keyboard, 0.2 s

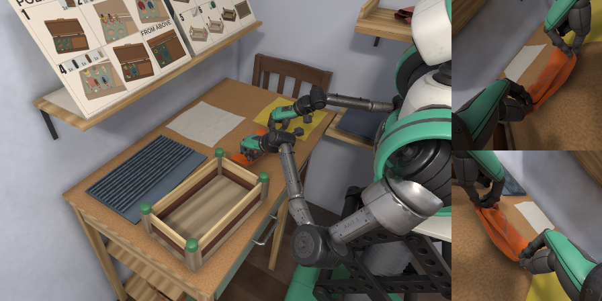R 194 745 977, -13 99 9, -95 -15 27, 0, tips 15 38 125, 24 47 125, 6 50 126, -10 43 56, -22 42 51. L 94 746 831, -13 99 10, 55 15 -82, 0, tips 17 -46 123, 23 -59 124, 6 -52 125, -10 -43 56, -22 -42 51. Base. Camera 1585, 0 65 76, 100 0 0

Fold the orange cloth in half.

R> d12 f4 s8 l1 L> d12 f4 s8
